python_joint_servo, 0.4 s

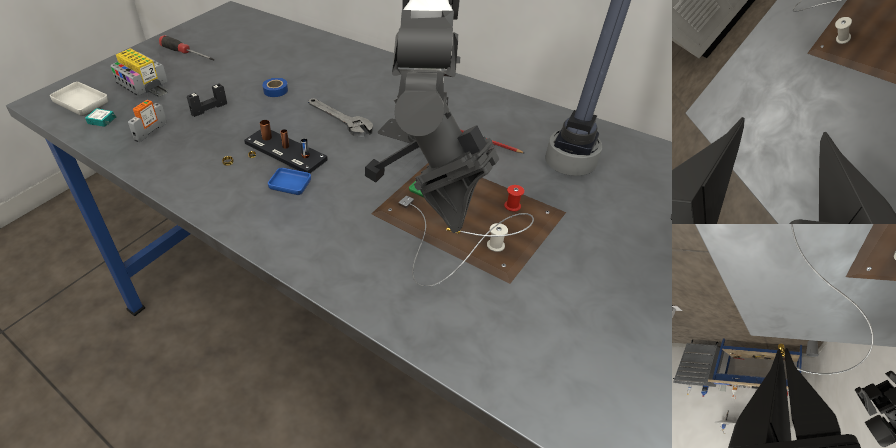R joints 23 21 73 60 58 -66, 458 -74 170, 14 63 -76, -98 -3 -21, 4. L joints -19 -51 150 49 45 94, 256 208 153, 58 -54 -60, -81 -33 -49, 75. Camera 1029 119 731, -60 -41 -68, -53 85 -6
right.servo_j([0.393, 0.369, 1.275, 1.039, 1.013, -1.151])
right.gripper.move(0.004)
left.servo_j([-0.334, -0.888, 2.624, 0.850, 0.787, 1.633])
left.gripper.move(0.075)

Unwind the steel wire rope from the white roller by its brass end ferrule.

right.servo_j([0.307, 0.372, 1.365, 0.879, 1.089, -0.944])
right.gripper.move(0.000)
